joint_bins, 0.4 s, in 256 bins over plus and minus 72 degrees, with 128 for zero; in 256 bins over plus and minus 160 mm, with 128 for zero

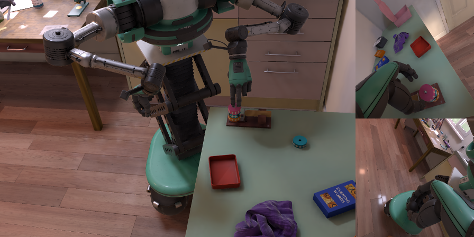R joints 117 62 -115 113 118 -107 -141, 345 -274 137, 2 1 -100, -98 -18 -2, 18, tips 15 31 123, 23 64 125, 6 64 125, -11 43 56, -22 42 51. L joints 62 45 -64 132 42 -83 51, 416 43 115, 0 1 -100, -90 44 0, 54, tips 15 -12 124, 24 -81 126, 6 -81 125, -10 -41 66, -21 -39 60. Torso joints 234. Base. Camera 1336 -498 993, -70 24 -67, 41 91 -10

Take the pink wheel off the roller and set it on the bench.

128 136 128 127 127 125 127 9 128 128 128 128 128 128 128 128 128 128 128 128 128 128 128 128 128 127 128 127 129 127 142 128 128 128 128 128 128 128 128 128 128 128 128 128 128 128 128 128 128 128
